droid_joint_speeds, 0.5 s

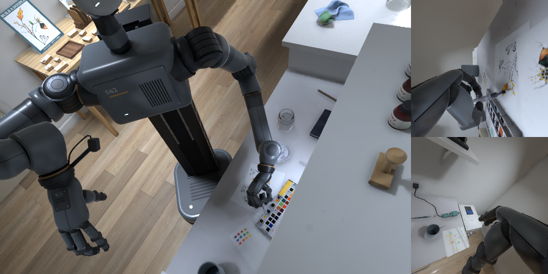R joints 76 69 -42 116 -107 94 -121, 494 -107 1258, 0 0 -100, 100 0 0, 96, tips 17 -13 122, 29 106 123, 6 107 125, -18 107 121. L joints -31 30 -11 92 -55 26 12, 410 287 789, 74 13 -66, -30 94 -15, 1, tips 17 -33 108, 25 -57 109, 6 -44 69, -13 -41 62. Torso joints 755. Base. Camera 710 230 1796, -56 -9 -82, 17 96 -22

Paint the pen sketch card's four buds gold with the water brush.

[0.00, 0.00, 0.00, 0.00, 0.00, 0.00, 0.00, 0.00, 0.000, 0.000, 0.000, 0.000, 0.000, 0.000, 0.000, 0.000, 0.000, 0.000, 0.000, 0.000, 0.01, 0.00, 0.00, -0.01, 0.00, 0.00, 0.00, 1.00, 0.000, 0.000, 0.000, 0.000, 0.000, 0.000, 0.000, 0.000, 0.000, 0.000, 0.000, 0.000, 0.000, 0.000, 0.000, 0.000]
